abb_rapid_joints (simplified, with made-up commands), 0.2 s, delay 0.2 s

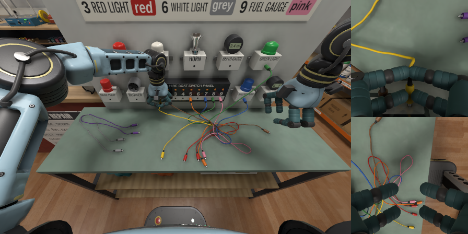R joints 130 76 -105 118 -70 107 41, 371 -319 221, 0 0 -100, -100 -4 0, 25, tips 19 -21 109, 19 21 109, -19 21 109, -19 -20 109. L joints 115 10 -127 66 -53 73 134, 559 73 106, 2 0 -100, -1 100 0, 0, tips 19 5 108, 19 -6 108, -19 -9 107, -19 10 107. Torso joints 644. Base. Head 0 48. Camera 125 -1 503, 67 0 -74, 0 -100 0
T_ROB_R: MoveAbsJ [129.7,76.2,-105.0,117.6,-70.2,106.7,40.7], v10, fine, tool0;
T_ROB_R: g_MoveTo 25.4;
T_ROB_R: Set_thumb [18.6,-21.1,108.9];
T_ROB_R: Set_index [18.6,20.6,108.9];
T_ROB_R: Set_middle [-18.6,21.0,108.6];
T_ROB_R: Set_ring [-18.6,-20.3,108.9];
T_ROB_L: MoveAbsJ [115.1,9.5,-127.1,66.1,-53.4,73.0,133.5], v10, fine, tool0;
T_ROB_L: g_MoveTo 0.0;
T_ROB_L: Set_thumb [18.6,5.3,108.3];
T_ROB_L: Set_index [18.6,-6.4,108.4];
T_ROB_L: Set_middle [-18.6,-9.1,107.1];
T_ROB_L: Set_ring [-18.6,10.0,107.3];
Set_torso [644.2];
Set_base [0.0,0.0,0.0];
Set_head [-0.1,48.0];

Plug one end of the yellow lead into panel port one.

T_ROB_R: MoveAbsJ [129.4,75.9,-105.2,117.3,-70.3,106.5,40.5], v10, fine, tool0;
T_ROB_R: g_MoveTo 25.6;
T_ROB_R: Set_thumb [18.6,-21.7,108.7];
T_ROB_R: Set_index [18.6,20.7,108.7];
T_ROB_R: Set_middle [-18.6,21.1,108.5];
T_ROB_R: Set_ring [-18.6,-20.2,109.0];
T_ROB_L: MoveAbsJ [113.7,10.3,-124.9,65.6,-55.9,74.1,134.1], v50, fine, tool0;
T_ROB_L: Set_thumb [18.6,-4.0,100.8];
T_ROB_L: Set_index [18.6,9.1,94.9];
T_ROB_L: Set_middle [-18.6,3.9,96.1];
T_ROB_L: Set_ring [-18.6,-3.5,96.1];
Set_base [0.3,0.0,0.0];
